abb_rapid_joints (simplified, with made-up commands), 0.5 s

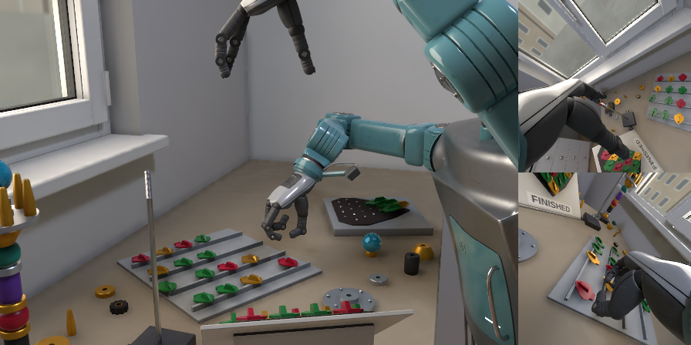R joints 110 60 -82 137 62 -67 56, 511 -146 56, 6 8 -100, 88 46 8, 10, tips 17 29 106, 18 64 108, 7 44 74. L joints 159 16 -80 66 94 -105 52, 561 87 415, 0 0 -100, -100 0 0, 96, tips 15 12 123, 21 -106 124, 4 -106 125. Torso joints 82. Base. Camera 618 846 464, -5 -96 -26, -100 6 -1
T_ROB_R: MoveAbsJ [109.7,59.8,-81.8,137.4,62.0,-67.3,56.0], v10, fine, tool0;
T_ROB_R: g_MoveTo 9.7;
T_ROB_R: Set_thumb [17.2,29.5,106.5];
T_ROB_R: Set_index [17.8,64.5,107.9];
T_ROB_R: Set_middle [6.7,43.9,73.8];
T_ROB_L: MoveAbsJ [158.6,15.7,-80.0,66.2,93.7,-105.4,51.8], v10, fine, tool0;
T_ROB_L: g_MoveTo 96.0;
T_ROB_L: Set_thumb [15.2,12.0,123.1];
T_ROB_L: Set_index [21.2,-105.7,124.2];
T_ROB_L: Set_middle [4.1,-106.2,125.3];
Set_torso [82.2];
Set_base [0.0,0.0,0.0];

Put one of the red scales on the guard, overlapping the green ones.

T_ROB_R: MoveAbsJ [106.5,57.3,-83.6,137.2,55.1,-68.4,61.0], v50, fine, tool0;
T_ROB_R: g_MoveTo 9.6;
T_ROB_R: Set_thumb [17.2,29.3,107.0];
T_ROB_R: Set_index [17.0,64.1,107.8];
T_ROB_R: Set_middle [6.7,43.2,73.0];
Set_base [-0.1,0.1,0.0];
